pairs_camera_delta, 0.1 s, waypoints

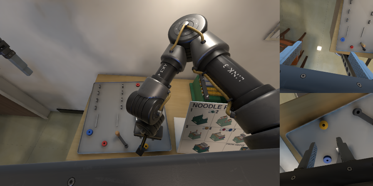R 34 207 557, 0 56 83, -99 -13 9, 46. L -420 -76 383, 0 56 83, 99 10 -7, 110. Base. Head -3 56. Camera 671, 0 -56 -83

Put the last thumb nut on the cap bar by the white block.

R: position x=-4 y=+36 z=+8 rotation rx=+0.0 ry=-5.4 rz=-8.0 | base forward=+0 left=+0 turn_left=+0.0 | head pan=-0.8 tilt=+0.0
